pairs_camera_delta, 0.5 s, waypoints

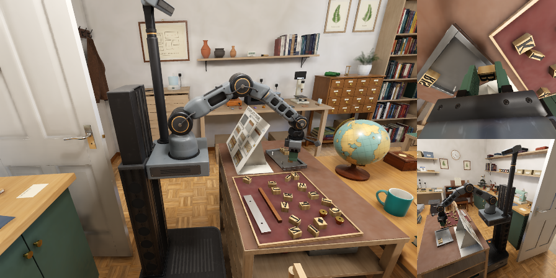R 437 92 1035, 4 93 37, -36 36 -86, 33. Base. Camera 574, -3 -93 -38

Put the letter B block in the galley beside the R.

position x=+31 y=-41 z=+100 rotation rx=+2.2 ry=+44.7 rz=+17.9 grip=-6 | base forward=+0 left=+0 turn_left=+0.0
